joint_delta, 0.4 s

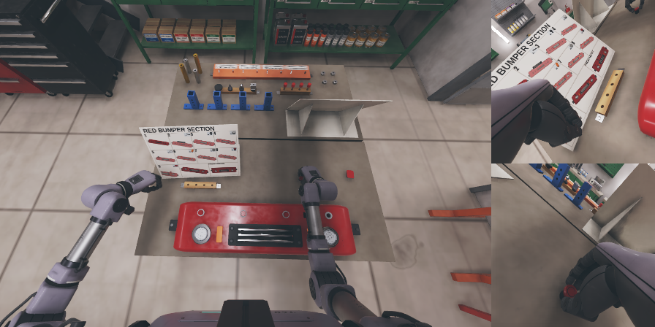R joints -4 4 92 7 -49 -5, 462 -293 29, 3 -1 -100, 100 6 3, 19, tips 15 28 124, 22 62 125, 5 63 125, -11 40 63, -27 38 57. L joints -20 49 114 59 -50 -22, 390 390 142, 2 -1 -100, -82 58 -3, 0, tips 15 -42 124, 21 -52 125, 5 -52 125, -12 -41 60, -27 -39 55. Torso joints 668. Base. Head 0 69. Camera 216 0 875, 36 0 -93, 0 -100 0

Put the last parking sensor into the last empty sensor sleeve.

R496503541499463506485t501506499i500497499m500497499r500501498l500500499 Lt500497499i500503499m500500500r500500500l500500500 B500500500
